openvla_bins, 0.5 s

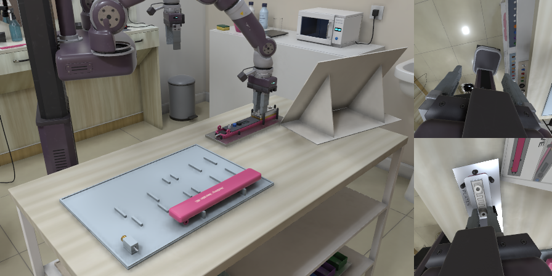R 191 -105 1395, -1 90 43, 67 33 -67, 21. L -135 -377 1560, 0 90 43, 34 41 -85, 94. Base. Camera 572, 0 -90 -43

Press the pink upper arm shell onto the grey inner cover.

118 115 111 128 128 128 56 128 128 128 128 128 128 255 128 128 128
